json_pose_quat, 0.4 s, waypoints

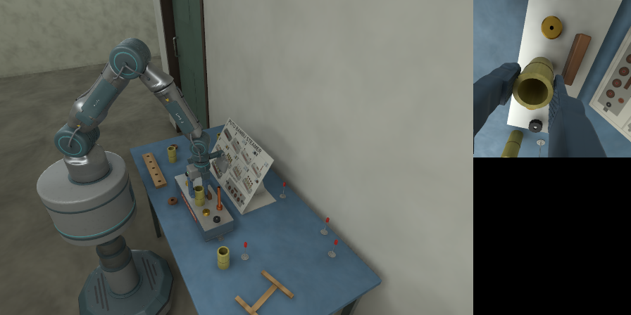R 437 -242 137, 0 0 -100, 100 -1 0, 43. Base. Camera 113 -1123 1009, 39 70 -60, 88 -47 1
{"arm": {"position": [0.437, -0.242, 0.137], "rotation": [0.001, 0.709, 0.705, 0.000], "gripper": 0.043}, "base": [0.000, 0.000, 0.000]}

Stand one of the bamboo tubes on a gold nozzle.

{"arm": {"position": [0.437, -0.242, 0.135], "rotation": [0.000, 0.709, 0.705, 0.000], "gripper": 0.058}}
